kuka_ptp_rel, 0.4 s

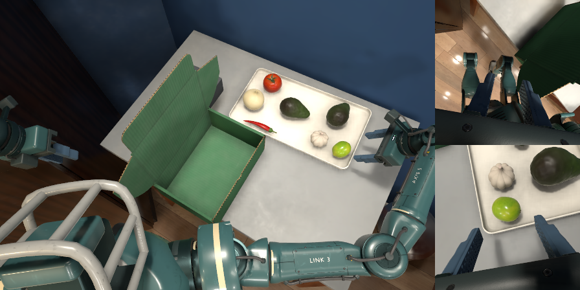R joints 92 99 -85 60 -59 94 -86, 314 -651 96, 37 44 -82, 77 -64 0, 72. L joints 134 43 -81 109 -46 95 -106, 312 105 333, 9 -28 -95, -8 -96 28, 36. Torso joints 310. Base. Camera -13 -271 946, 43 4 -90, -12 -99 -10

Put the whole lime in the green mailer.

R: PTP_REL {A1 -3.27, A2 0.84, A3 -6.53, A4 7.21, A5 4.79, A6 -10.62, A7 0.57}
